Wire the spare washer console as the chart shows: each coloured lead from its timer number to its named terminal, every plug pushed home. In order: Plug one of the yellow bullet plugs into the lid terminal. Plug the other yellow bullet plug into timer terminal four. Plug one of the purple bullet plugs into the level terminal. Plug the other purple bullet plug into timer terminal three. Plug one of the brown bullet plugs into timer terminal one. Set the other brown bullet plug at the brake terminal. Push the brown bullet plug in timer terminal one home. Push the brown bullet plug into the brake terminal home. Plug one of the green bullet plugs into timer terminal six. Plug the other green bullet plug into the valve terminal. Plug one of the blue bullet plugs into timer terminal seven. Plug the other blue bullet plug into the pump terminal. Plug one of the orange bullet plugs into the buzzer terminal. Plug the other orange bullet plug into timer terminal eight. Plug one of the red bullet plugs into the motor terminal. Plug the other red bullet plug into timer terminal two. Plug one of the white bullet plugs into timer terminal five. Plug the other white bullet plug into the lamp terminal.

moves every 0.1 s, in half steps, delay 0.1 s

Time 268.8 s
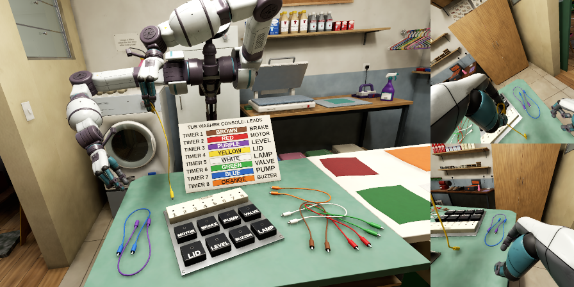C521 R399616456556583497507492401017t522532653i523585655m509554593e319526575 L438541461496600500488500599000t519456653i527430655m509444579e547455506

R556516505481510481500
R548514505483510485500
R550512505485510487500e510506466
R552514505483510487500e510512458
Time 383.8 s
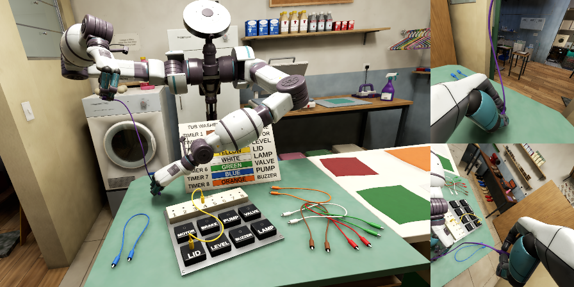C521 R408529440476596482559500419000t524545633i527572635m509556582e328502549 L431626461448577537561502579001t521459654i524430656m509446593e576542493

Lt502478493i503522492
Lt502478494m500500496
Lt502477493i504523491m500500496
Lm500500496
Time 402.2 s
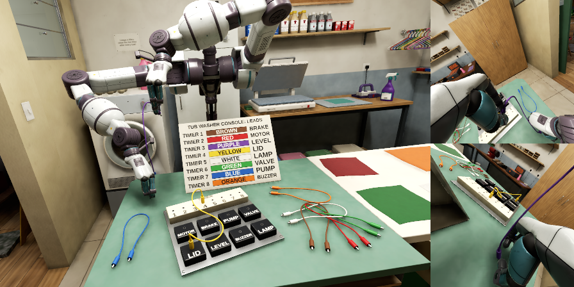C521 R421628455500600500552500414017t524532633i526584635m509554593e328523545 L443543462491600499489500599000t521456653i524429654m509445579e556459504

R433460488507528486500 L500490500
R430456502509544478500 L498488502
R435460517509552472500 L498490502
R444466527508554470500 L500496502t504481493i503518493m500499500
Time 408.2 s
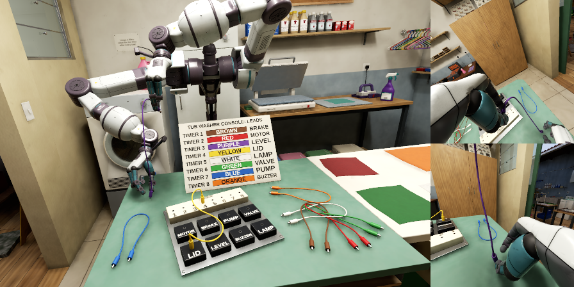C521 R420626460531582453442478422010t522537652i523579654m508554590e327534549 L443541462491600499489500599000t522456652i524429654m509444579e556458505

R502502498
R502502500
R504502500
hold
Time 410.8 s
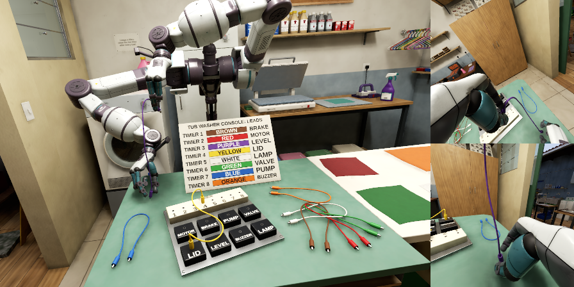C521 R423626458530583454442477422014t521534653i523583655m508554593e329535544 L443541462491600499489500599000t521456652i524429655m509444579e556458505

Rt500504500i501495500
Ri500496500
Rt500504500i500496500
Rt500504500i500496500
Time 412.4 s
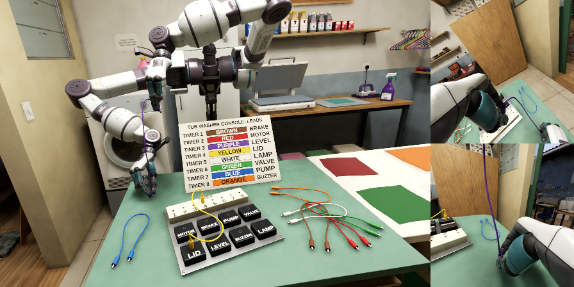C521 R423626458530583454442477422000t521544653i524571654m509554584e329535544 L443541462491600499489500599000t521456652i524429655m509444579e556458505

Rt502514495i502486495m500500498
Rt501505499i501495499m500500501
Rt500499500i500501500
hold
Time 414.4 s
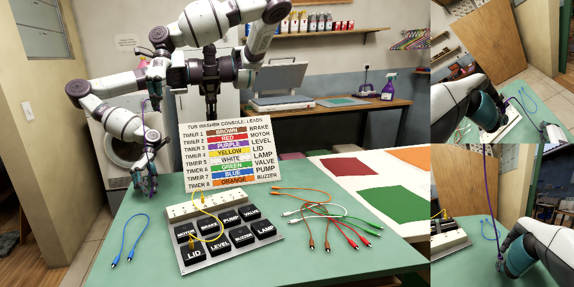C521 R423626458530583454442477422007t521538653i524578654m509554592e329535544 L443541462491600499489500599000t522456652i524429655m509444579e556458505

Rt500503500i500498500
Rt500504500i500497500
hold
Rt500503500i500496500
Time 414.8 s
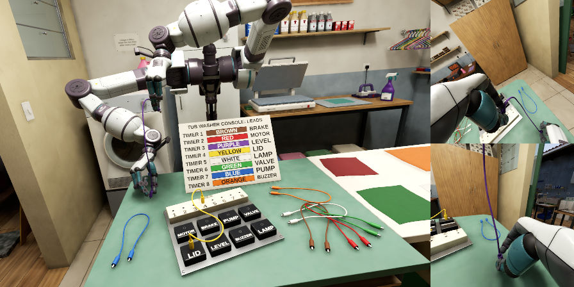C521 R423626458530583454442477422004t521541653i524577655m509554593e329535544 L443541462491600499489500599000t522456652i524429655m509444579e556458505

Rt500503500
Rt500503500i500496500
Rt500501500i500501500
Rt501504499i501495499m500500499
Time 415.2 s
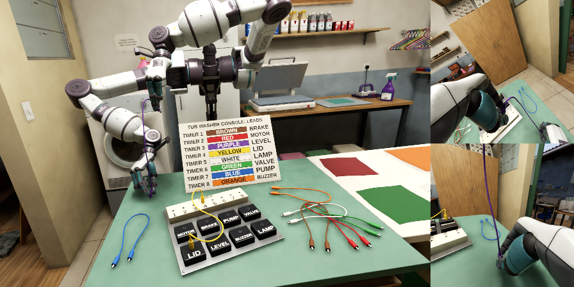C521 R423626458530583454442477422000t521543653i524574655m509554593e329535544 L443541462491600499489500599000t522456652i524429655m509444579e556458505

Rt501512496i502488496m500500496
Rt502519493i503480492
Ri503482493m500500496
Ri503482493m500500496
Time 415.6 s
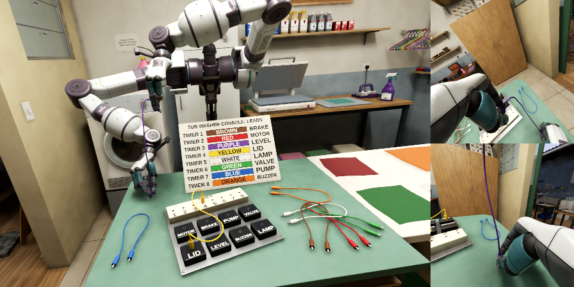C521 R423626458530583454442477422000t521545652i524572654m509554589e329535544 L443541462491600499489500599000t522456652i524429655m509444579e556458505

Rt502518494m500500496
Rm500500496
Rm500500496
hold
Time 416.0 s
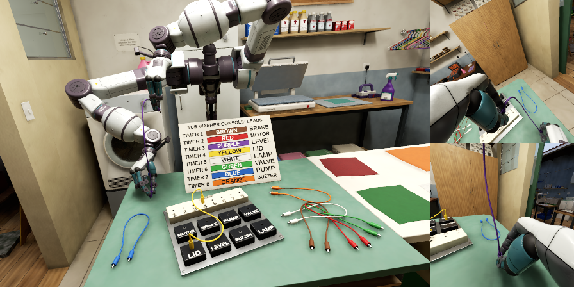C521 R423626458530583454442477422000t521545652i524572654m509554584e329535544 L443541462491600499489500599000t522456652i524429655m509444579e556458505

Rm500500496
hold
hold
Rm500501498
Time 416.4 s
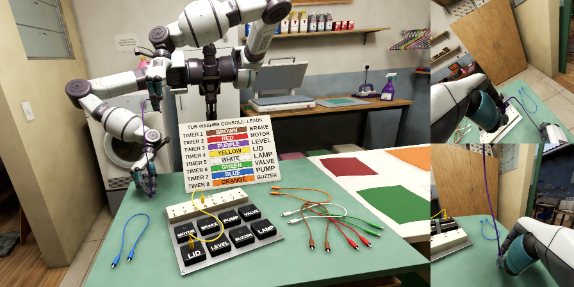C521 R423626458530583454442477422000t521545652i524572654m509555578e329535544 L443541462491600499489500599000t522456652i524429655m509444579e556458505

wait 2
Rt502512496i502488496
Rt500503499i500497499m500500501
Rt500499500i500501500
hold
Rt500499500
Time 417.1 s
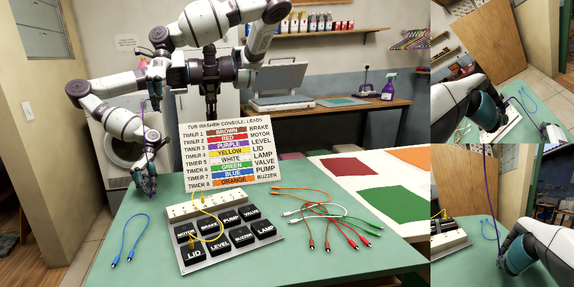C521 R423626458530583454442477422000t521544653i524573654m509556579e329535544 L443541462491600499489500599000t522456652i524429655m509444579e556458505

Rt500499500i500501500
Rt500497500i499503500
hold
Rt501497500i500502500m500499502
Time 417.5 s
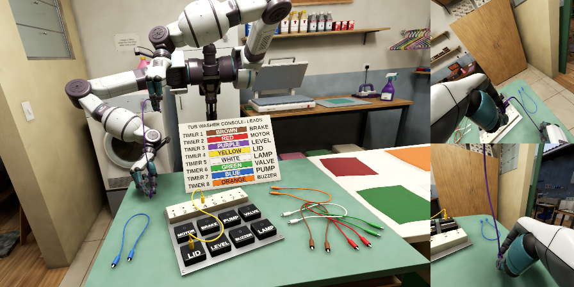C521 R423626458530583454442477422004t521541653i524576654m509556579e329535544 L443541462491600499489500599000t522456652i524429655m509444579e556458505

Rt500498500i500501500m500500502
Rt500498500i500501500m500499509
hold
Ri500501500m500500504
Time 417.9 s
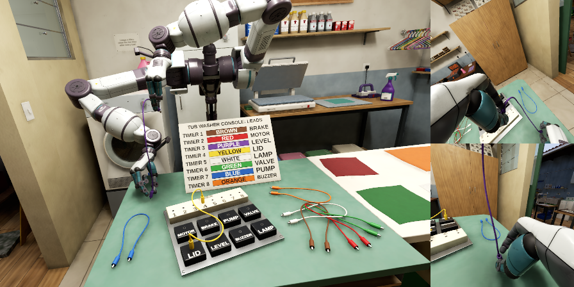C521 R423626458530583454442477422006t521539653i524577654m509554585e329535544 L443541462491600499489500599000t522456652i524429655m509444579e556458505

R502500498m500500503
Rm500500503 Lt502482494
hold
Rm500500503
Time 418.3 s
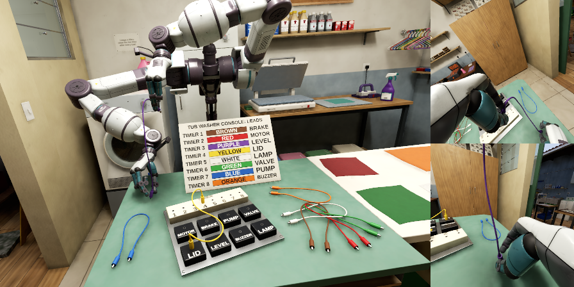C521 R424626458530583454442477422007t521538653i524578654m509554590e329535544 L443541462491600499489500599000t522456652i524429655m509444579e556458505

hold
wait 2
Rt500502500i500499500
Rt500503501i500497501
hold
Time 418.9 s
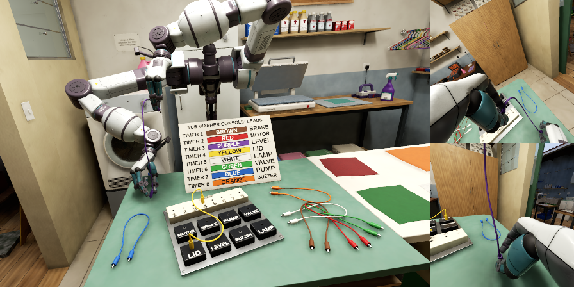C521 R424626458530583454442477422005t521540653i524577655m509554592e329535544 L443541462491600499489500599000t521456652i524429655m509444579e556458505

Rt500504500i500495500
Rt500505500i501493500
Rt500505500i501494500
Rt500503499i500496499
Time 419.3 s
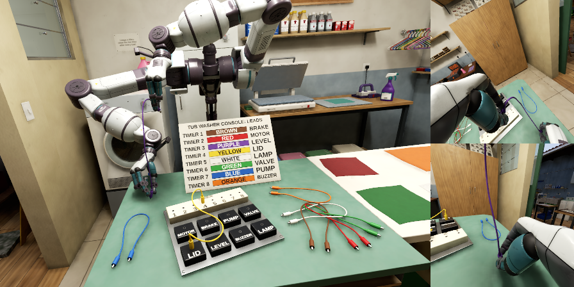C521 R424626458530583454442477422000t521543654i524573656m509554592e329535544 L443541462491600499489500599000t521456652i524429655m509444579e556458505

Rt501511496i502490496m500500498
Rt502518493i503482492m500499496
Rt502521493i503480492
Ri503480492m500500496
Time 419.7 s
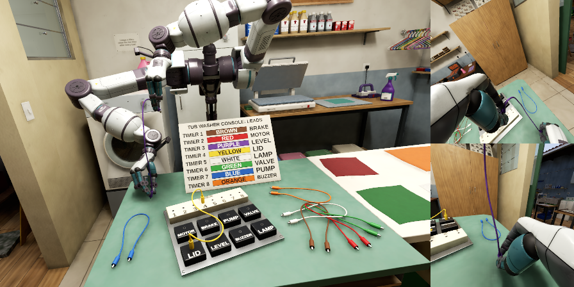C521 R423626458530583454442477422000t521544653i524571655m509554589e329535544 L443541462491600499489500599000t521456652i524429655m509444579e556458505

Rm500500496
Rt503520493m500500496
Rm500500496
hold
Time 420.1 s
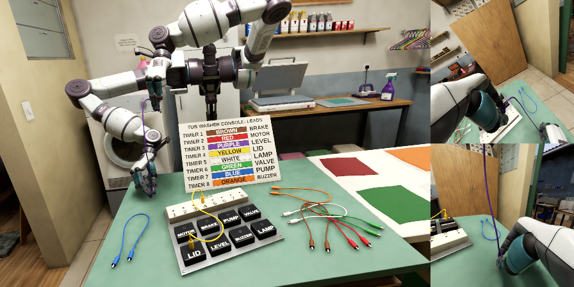C521 R424626458530583454442477422000t521545653i524571655m509554585e329535544 L443541462491600499489500599000t521456652i524429655m509444579e556458505

Rm500500496
hold
hold
Rm500502498
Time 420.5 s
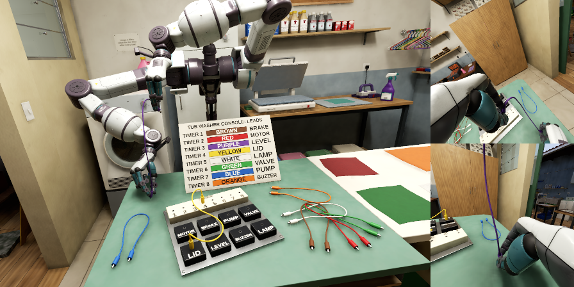C521 R424626458530583454442477422000t521545653i524571655m509554580e329535544 L443541462491600499489500599000t521456652i524429655m509444579e556458505

hold
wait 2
R500496500 L512502495500500502500
R500490500 L527504485500500504500
R500480500 L551506475499500510500
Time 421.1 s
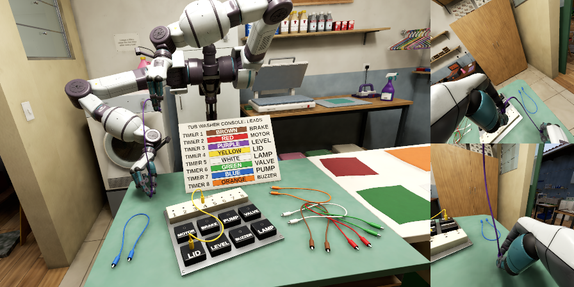C521 R423626458530583454442477422000t521545653i524571655m509556579e329535544 L445541461491600499489500599000t521456652i524429655m509444579e557459505

R502466500 L574508464499500514500e590520509
R502444500 L590512457497500516500
R504422498e487472525 L597512453497500518500
R504404496500498500500e486466529 L601514451499500518500
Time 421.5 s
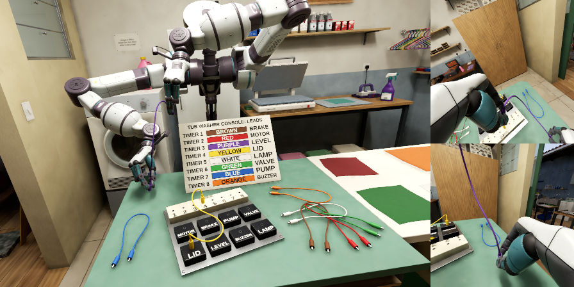C521 R423616458530583454442477422000t521545653i524571655m509556579e327533547 L460544453481598498489500599000t521456652i524429655m509444579e575463506

R511394491500494498500e486466531 L601516451499500518500
R521398483502488496500e489472525 L601524451499500518500
R538400472502482494500 L599518449497500520500
R556420459504472492500 L601526449497500520500
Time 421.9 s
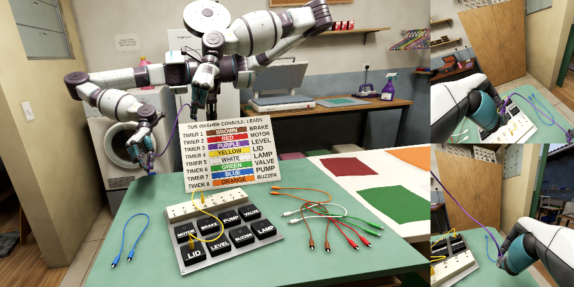C521 R427594456535583456447479418000t521545653i524571655m509556579e325526553 L481547443467595497489500599000t521456652i524429655m509444579e599474512

R571440446509464490500 L601526449497500518500e588560541
R582466436511458489500 L599534449497500518500e576552542
R588486431511456487500 L595540451497500518500e570556542
R590504431511456489500 L589546455497500518500e560558537
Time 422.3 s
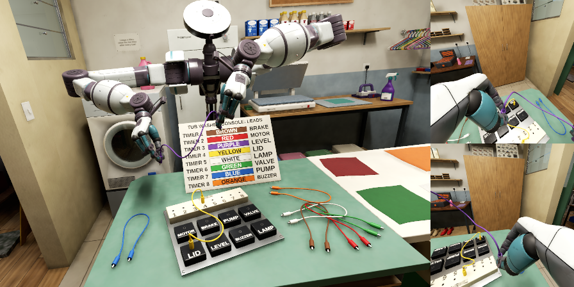C521 R444583445550582473470488405000t521545653i524571655m509556579e327522547 L502553432455589495489500599000t521456652i524429655m509444579e619487520

R590516431511456489500 L584556456497500516500
R582540436511460491500e557484407 L574572464499500514500
R571562444510464493500e563484409 L562576469499498512500
R550586461508474494500e556504425 L537582482
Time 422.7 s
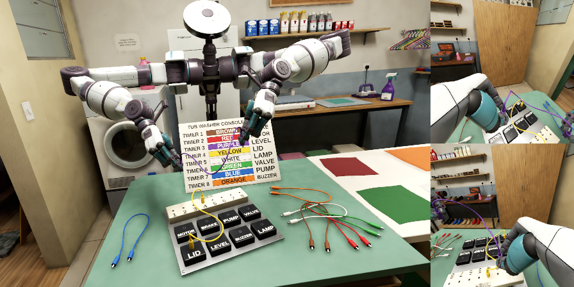C521 R463588432560580498500497400000t521545653i524571655m509556579e338518527 L518566423445584495490499599000t521456652i524429655m509444579e630499527

R529600476504486496500e543526446 L514580493498500504500
R511598491502494498500e526544469 L502564498
R500576496e513546487 L498534500
R498556502e504536496 L498516502
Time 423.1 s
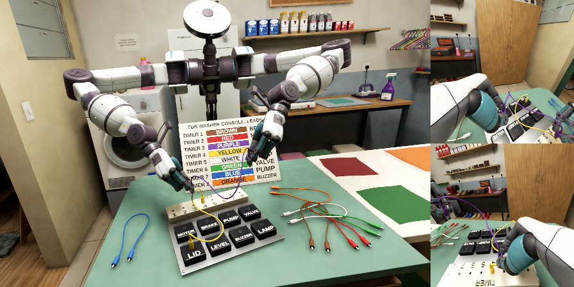C521 R469607427561579507511500401000t521545653i524571655m509556579e347521515 L521581421443582494489500599000t521456652i524429655m509444579e632509527

R498542504
R500522500
R500516500
hold
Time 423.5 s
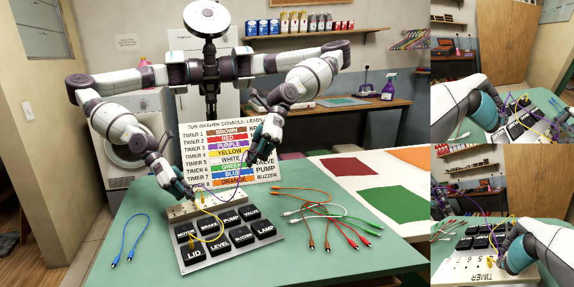C521 R469615428561579507510500401000t521545653i524571655m509556579e349527514 L521582422443582494489500599000t521456652i524429655m509444579e632511527

hold
hold
hold
hold
R500504500502500504500
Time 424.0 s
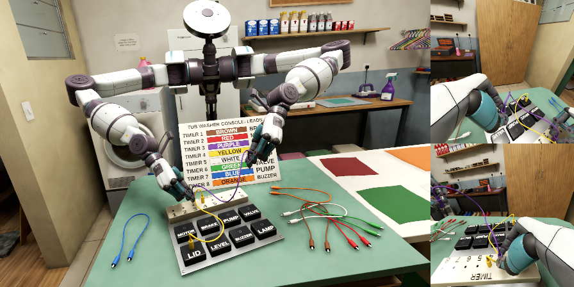C521 R469615428561579507510500401000t521545653i524571655m509556579e348528514 L521582422443582494489500599000t521456652i524429655m509444579e632511527

R498506500504500508500
R500508500
R500510500500500504500
R500514500
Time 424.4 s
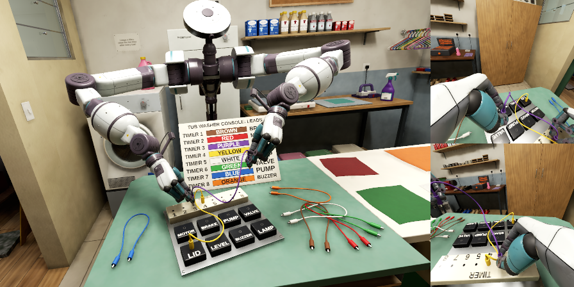C521 R469617428558581508510502401000t521545653i524571655m509556579e350526513 L521582422443582494489500599000t521456652i524429655m509444579e632511527

R500512500
R500512500
hold
R500510500
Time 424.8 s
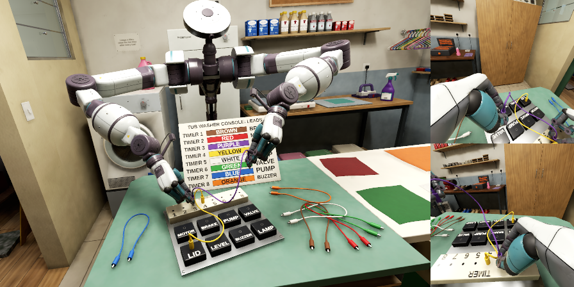C521 R469618428558581507510502401000t522545653i524571655m509556579e350528512 L521582422443582494489500599000t521456652i524429655m509444579e632511527

hold
Rt502524491i504477490
Rt502526490i505474489
Rt502527490
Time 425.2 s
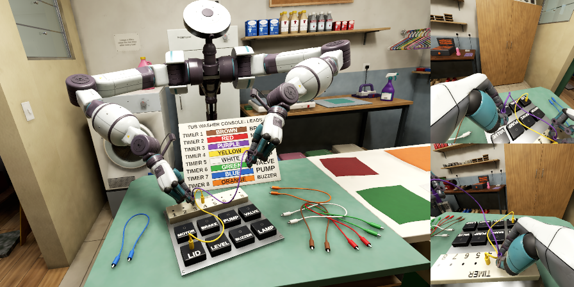C521 R469618428558581507510502401000t522545653i524571654m509556579e350528512 L521582422443582494489500599000t521456652i524429655m509444579e632511527

Rt502527489i505474489
hold
hold
R500512500
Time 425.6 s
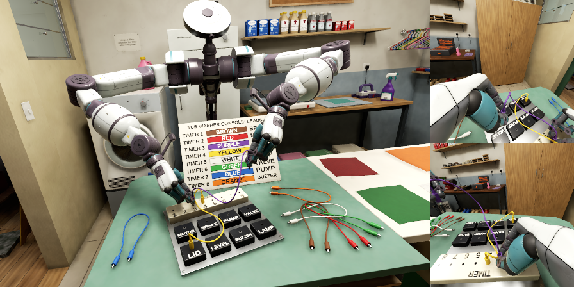C521 R469618428558581507510502401000t522545653i524571655m509556579e350528512 L521582422443582494489500599000t521456652i524429655m509444579e632511527

R500514500
R498518500
R498522500
R498526500
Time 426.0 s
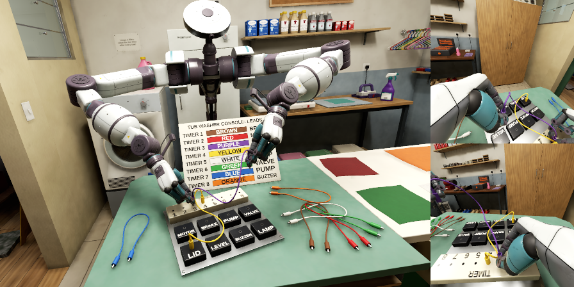C521 R469618428558581507510501401000t523545653i524571655m509556579e350528512 L521582422443582494489500599000t521456652i524429655m509444579e632511527

R498528500
R500526498
R498524500
R498520500
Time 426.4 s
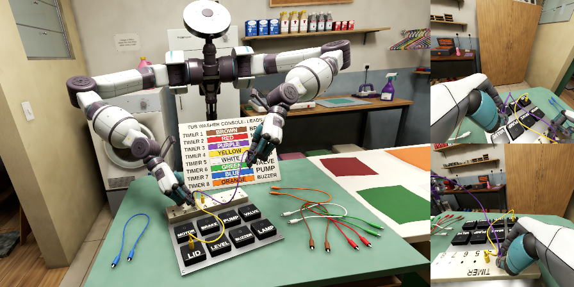C521 R469620428558581507510502401000t523545653i524571655m509556579e350530512 L521582422443582494489500599000t521456652i524429655m509444579e632511527

hold
hold
hold
hold
R500510498t501524491i504476490 L491500485
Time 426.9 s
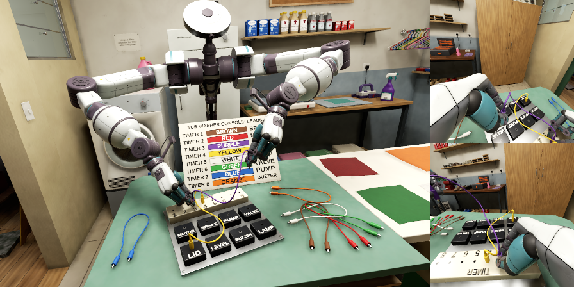C521 R469620428559581507510501401000t523545653i524571655m509556579e350530512 L521582422443582494489500599000t521456652i524429655m509444579e632511527

R500504498500500500500t501511497i502489497 L480500471
R500502498t501500500i500499500 L459502448
Rt501500500i500501500 L442502427e433494436
R498500498t500500499 L429506414
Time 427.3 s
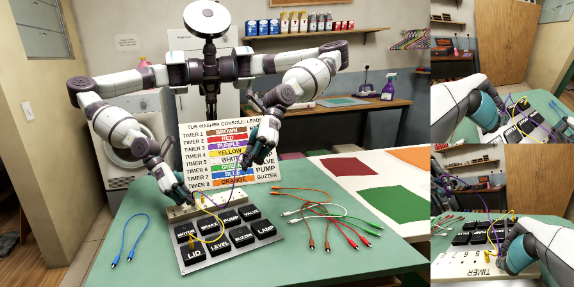C521 R469620428559581507510501401000t523543653i524572655m509556579e350530513 L515582414443582494489500599000t521456652i524429655m509444579e627511522

R496494498t500500499i500501499 L425514410
R494484498t500499499i500502499e498480500 L429538412
R490470497t500495500i499506500m500500502e494470504 L436556418
R484450497t500491500i499509500m500501505e489456509 L451582437498500500500e420550452
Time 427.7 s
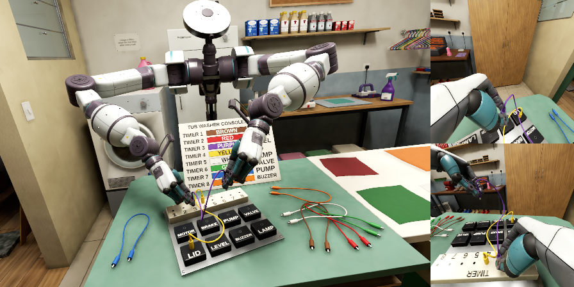C521 R468617427559581507510501401002t523542652i524574654m509556579e349528513 L500588395443582495490499599000t521456652i524429655m509444579e608513506

R476434499t499493501m500499505e485442515 L466600458e438562467
R468414492i499504500m500499509e483428521 L483598479e461564480
R461404488e481436527 L496588494e480558491
R455400474500498502500m499501504e480448529 L502564498
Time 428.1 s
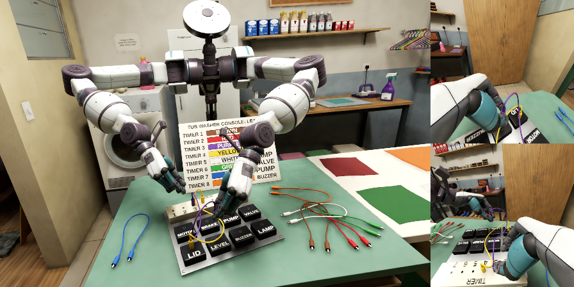C521 R460599425559581506510501400014t522534653i523582654m509554589e345514518 L493609387443582495490499600000t521456652i524429655m509444579e593527498

R450410459500498504500m499500503 L502542500
R449430437500498506500 L498526500
R446458417500500508500m500500502 L500520500
R449482403500500508500m500500502
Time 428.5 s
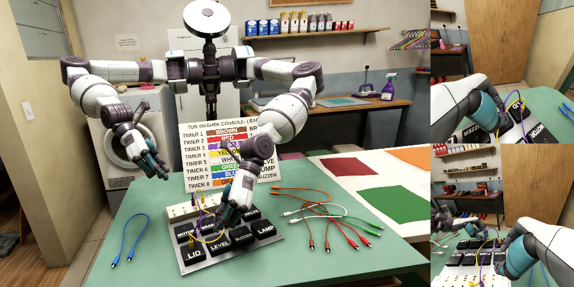C521 R451584415556583506511500401014t522534653i523582654m508554591e343508521 L493615388443582494490500600000t521456652i524429655m509444579e592530498

R453504401499498510500e532510460
R459528414498498508500e534518458
R468542432498500506500
R480542461498502504500
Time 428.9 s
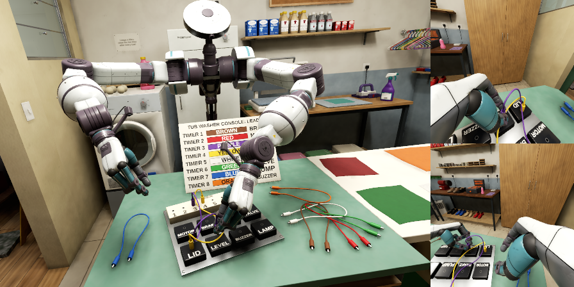C521 R441587396551586507512501401014t522534653i523582654m508554593e350510513 L493616387443582494490500599000t521456652i524429655m509444579e592532498

R493536488
R500522502
R502508502
hold
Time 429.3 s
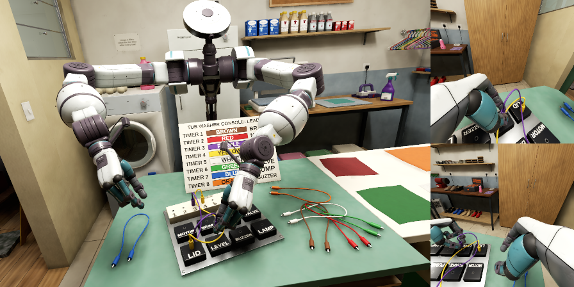C521 R439592392550586506511500401014t522534653i523582654m508554593e352514510 L493616387443582494490500599000t521456652i524429655m509444579e592532498

R500502500
hold
hold
hold
hold
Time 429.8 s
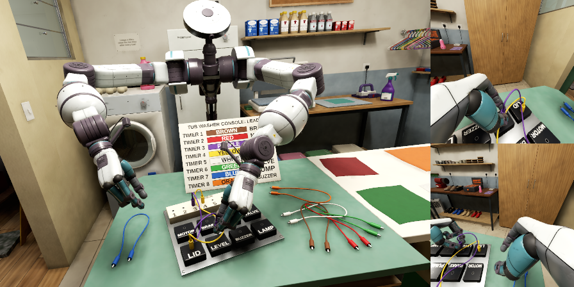C521 R439592392550586506511500401014t522534653i523582654m508554593e352514510 L493616387443582494490500599000t521456652i524429655m509444579e592532498

L496506502502500504500
L494512502504500506500
L494516504504500508500
L494514504502500508500
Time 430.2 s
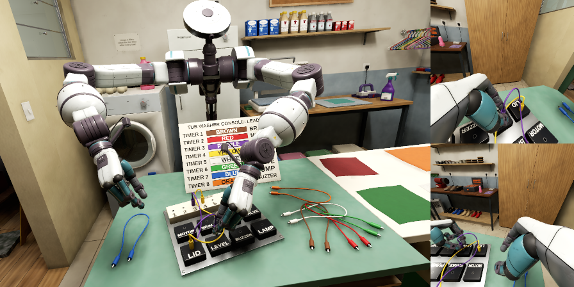C521 R439593392550586506511500401014t522534653i523582654m508554593e352514510 L492617388441580495490498599000t521456652i524429655m509444579e592533498

L496514502
L500512500500500502500
L506508494
L517506489
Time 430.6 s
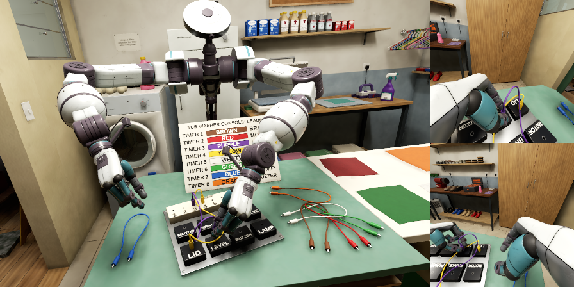C521 R439592392550586506511500401014t522534653i523582654m508554593e352514510 L492620388438578496490497599000t521456652i524429655m509444579e592535498

L521500485
L521500487e496486498
L519500487e496488496
L519500487
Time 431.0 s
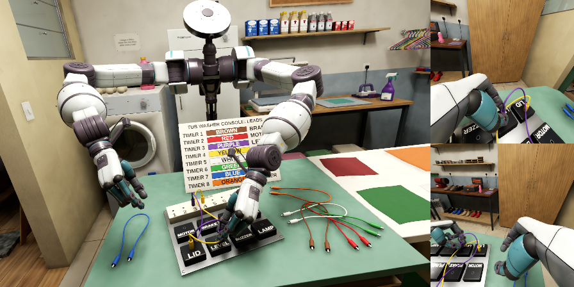C521 R439592392550586506511500401014t522534653i523582654m508554593e352514510 L496620385438578496490497599000t521456652i524429655m509444579e591534498

L512502493
L504496496
L490498507
L477500515t504482494
